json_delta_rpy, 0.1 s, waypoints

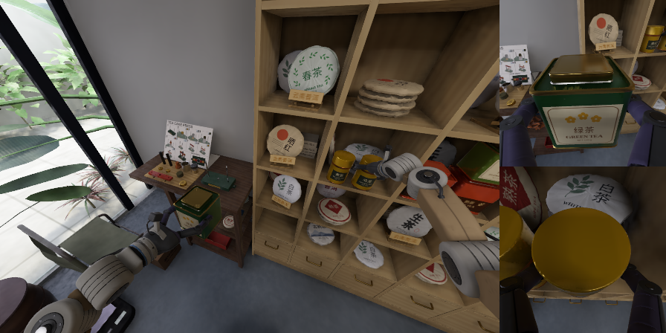R 656 -518 1178, 71 -28 -64, -37 -93 0, 76, tips 0 -49 146, 0 44 147. L 422 174 1204, 87 -42 -26, -44 -90 0, 96, tips 0 57 147, 0 -56 147. Base. Head 0 38. Camera 102 -2 1635, 79 0 -62, 0 -100 0

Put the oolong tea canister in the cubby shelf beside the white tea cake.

{"right": {"position": {"x": 12.9, "y": -4.8, "z": -9.9}, "rotation": {"roll": -0.3, "pitch": 0.1, "yaw": -0.4}, "grip": 0.48, "thumb": {"thumb_x": 0.0, "thumb_y": 32.2, "thumb_z": -4.9}, "index": {"index_x": 0.0, "index_y": -42.6, "index_z": -12.0}}, "left": {"position": {"x": -0.2, "y": 0.3, "z": 0.4}, "rotation": {"roll": 0.3, "pitch": -0.3, "yaw": 0.3}, "grip": 0.65, "thumb": {"thumb_x": 0.0, "thumb_y": -32.5, "thumb_z": -2.0}, "index": {"index_x": 0.0, "index_y": 44.5, "index_z": -6.8}}, "base": {"forward": 0.2, "left": 0.0, "turn_left": 0.0}, "head": {"pan": -0.3, "tilt": 0.2}}
